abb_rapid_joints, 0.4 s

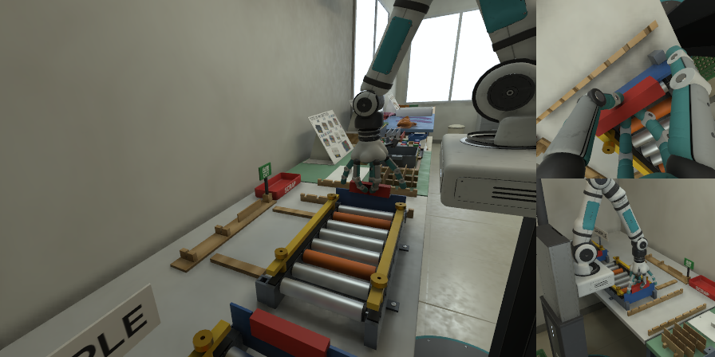R joints 12 10 147 -7 25 -95, 338 -70 116, -5 -4 -100, 1 100 -4, 19, tips 0 -18 147, 89 -29 145, 10 14 146, -10 14 146, -89 -29 145. Torso joints 717. Base. Camera 191 740 421, 51 -80 -31, -85 -51 -8
MoveAbsJ [11.7,10.2,146.7,-6.7,25.3,-94.9], vmax, fine, tool0;
g_MoveTo 19.3;
Set_thumb [0.0,-18.1,147.2];
Set_index [89.0,-28.8,145.3];
Set_middle [10.4,13.9,146.4];
Set_ring [-10.1,14.2,145.9];
Set_little [-89.3,-29.4,144.6];
Set_torso [716.6];
Set_base [0.0,0.0,0.0];

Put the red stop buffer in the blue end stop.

MoveAbsJ [10.9,13.8,144.2,-7.7,27.8,-93.4], vmax, fine, tool0;
g_MoveTo 4.5;
Set_thumb [0.0,0.8,136.3];
Set_index [89.1,-28.8,145.6];
Set_middle [8.3,-1.2,139.3];
Set_ring [-9.8,1.1,140.6];
Set_little [-89.4,-29.6,144.6];
